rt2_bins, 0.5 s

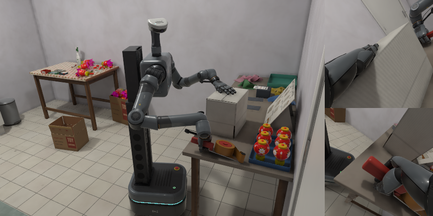R 348 -351 15, -10 3 -99, 32 95 0, 0, tips 17 30 122, 23 44 118, 6 31 102, -11 30 99. L 487 7 191, 23 -37 -90, -48 76 -43, 28, tips 57 -104 74, 33 -142 96, 6 -153 101, -22 -144 96. Base. Camera 325 -1570 820, -15 90 -40, 99 14 -5

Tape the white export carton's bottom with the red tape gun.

0 128 128 135 128 128 128 254 126 117 129 128 128 128 128 128 126 128 124 120 128 128 128 128 128 128 222 128 128 128 128 128 129 128 128 128 128 127 127 128 128 128
